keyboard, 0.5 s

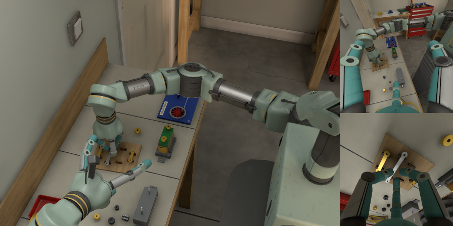R -184 1113 855, 0 100 0, 98 0 -19, 16, tips 0 -16 146, 14 8 146, -14 8 147. L -119 817 576, 40 34 85, 87 -42 -25, 142, tips 0 82 147, 71 -41 147, -71 -41 147. Camera 1158, 1 74 67, 100 -1 0

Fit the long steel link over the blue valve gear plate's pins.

R> a1 f7 w1
